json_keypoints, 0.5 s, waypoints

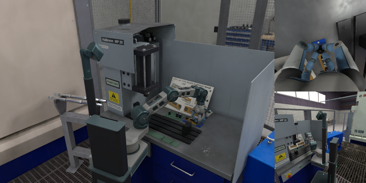R 633 -342 35, 0 0 -100, -23 97 0, 21, tips 0 -20 158, 21 0 157, 0 21 157, -20 0 158. Base. Camera -967 -645 1034, 80 43 -42, 46 -89 -4
{"arm": {"points": [633.4, -342.5, 154.9, 638.1, -362.5, 34.8, 628.7, -322.1, 34.9], "thumb": [0.0, -19.9, 157.5], "index": [20.6, 0.0, 157.0], "middle": [0.0, 20.6, 157.3], "ring": [-20.2, 0.0, 157.6]}, "base": [0.0, 0.0, 0.000]}

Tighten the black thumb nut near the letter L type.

{"arm": {"points": [632.4, -344.0, 150.4, 629.8, -354.1, 30.4, 634.8, -332.8, 30.5], "thumb": [0.0, 3.6, 143.8], "index": [-10.9, 0.0, 137.1], "middle": [0.0, -11.6, 136.3], "ring": [13.1, 0.0, 136.2]}}
